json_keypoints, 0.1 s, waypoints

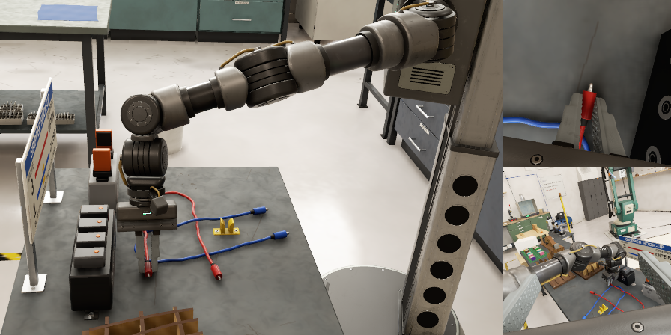R 331 81 531, 24 97 -7, 97 -24 3, 110. L 534 672 17, -13 32 -94, 92 38 0, 13. Camera 209 1582 766, 13 -87 -48, -98 -19 8
{"right": {"points": [301.2, -35.5, 539.1, 267.6, 96.4, 529.0, 393.6, 64.7, 532.4]}, "left": {"points": [549.7, 633.7, 129.1, 548.8, 678.3, 16.5, 518.3, 665.8, 16.6]}}

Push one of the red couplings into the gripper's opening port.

{"right": {"points": [300.9, -35.1, 539.2, 267.4, 96.9, 529.0, 393.4, 65.0, 532.4]}, "left": {"points": [537.6, 604.8, 157.6, 544.8, 651.1, 46.7, 524.6, 650.0, 46.7]}}
